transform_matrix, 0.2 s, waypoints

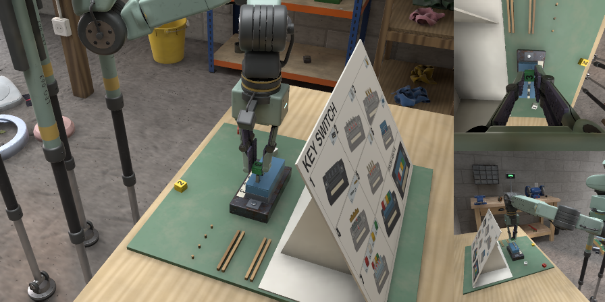R 701 -249 120, 1 -1 -100, -100 -3 -1, 18. Base. Camera 916 -904 642, -31 74 -59, 92 39 -1
matrix: 0.031 -0.999 0.006 0.701 -0.999 -0.031 -0.005 -0.249 0.005 -0.006 -1.000 0.120; gripper: 0.018
base: 0.000 0.000 0.000

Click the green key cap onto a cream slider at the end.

matrix: -0.003 -1.000 0.001 0.700 -1.000 0.003 0.002 -0.246 -0.002 -0.001 -1.000 0.115; gripper: 0.000
